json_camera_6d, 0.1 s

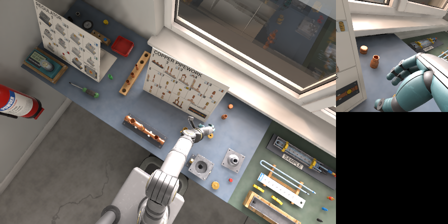R 196 71 1070, 2 -23 97, 100 9 0, 36, tips 12 15 105, 18 64 105, 3 64 105. Base. Camera 1176, 2 -19 -98
{"arm": {"position": [0.196, 0.071, 1.070], "rotation": [0.092, -0.968, -0.234, 0.996, 0.094, 0.003], "gripper": 0.036, "thumb": [0.012, 0.015, 0.105], "index": [0.018, 0.064, 0.105], "middle": [0.003, 0.064, 0.105]}, "base": [0.000, 0.000, 0.000]}

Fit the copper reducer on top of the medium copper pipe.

{"arm": {"position": [0.256, 0.053, 1.098], "rotation": [0.064, -0.968, -0.243, 0.998, 0.067, 0.000], "gripper": 0.036, "thumb": [0.013, 0.015, 0.105], "index": [0.017, 0.064, 0.105], "middle": [0.003, 0.064, 0.105]}, "base": [0.000, 0.000, 0.000]}
